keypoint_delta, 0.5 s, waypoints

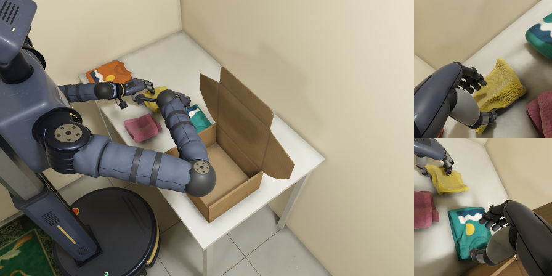R -122 975 815, 0 100 0, 16 -1 99, 50, tips 15 14 125, 21 79 126, 4 79 126, -12 80 122, -27 82 109. L -273 1108 1027, 29 93 24, -73 38 -58, 50, tips 15 -14 125, 21 -79 125, 4 -79 125, -13 -79 122, -28 -82 109. Base. Camera 1933, 0 81 59, 100 0 0

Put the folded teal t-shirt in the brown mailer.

R500500500499501496501501505t500499500i500500500m500500500r500500500l500500500 L501453511483502487492509494t500500500i500499500m500500500r500500500l500500500 B500500500
